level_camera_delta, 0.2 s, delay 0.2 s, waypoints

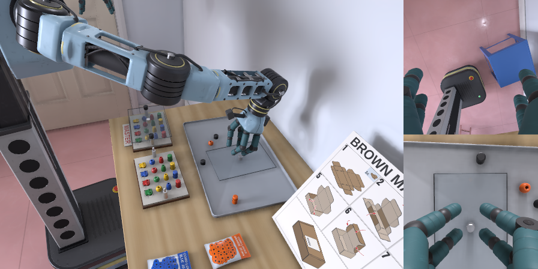R 115 597 639, -33 94 -10, -30 0 95, 21, tips 19 -19 131, 19 19 131, -19 19 131, -19 -19 131. L -464 413 1332, 0 100 0, 100 0 7, 112, tips 19 66 131, 19 -66 131, -19 -66 131, -19 66 131. Base. Camera 660, 1 65 76, 100 -1 0

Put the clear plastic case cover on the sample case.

R500501500500502500499t500501500i500500500m500500500r500500500 L500500500 B500501501
